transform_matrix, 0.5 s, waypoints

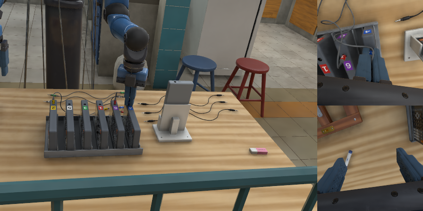R 606 -116 245, 0 0 -100, 0 100 0, 94. L 479 297 108, 0 0 -100, 21 98 0, 6. Camera 1520 210 685, -86 16 -48, 10 98 14
right matrix: -1.000 0.000 -0.001 0.606 0.000 1.000 0.000 -0.116 0.001 0.000 -1.000 0.245; gripper: 0.094
left matrix: -0.977 0.211 -0.003 0.479 0.211 0.977 0.004 0.297 0.003 0.004 -1.000 0.108; gripper: 0.006

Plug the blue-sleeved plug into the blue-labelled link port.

right matrix: -1.000 0.000 0.000 0.605 0.000 1.000 0.000 -0.117 0.000 0.000 -1.000 0.245
left matrix: -0.977 0.211 -0.004 0.478 0.211 0.977 0.002 0.297 0.004 0.001 -1.000 0.111; gripper: 0.034
